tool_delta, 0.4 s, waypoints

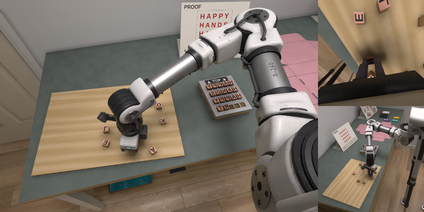R -81 578 240, 0 100 -1, 8 1 100, 19. Base. Camera 612, 0 83 56, 100 0 0

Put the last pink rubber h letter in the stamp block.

R487506467500500500481 B499499501
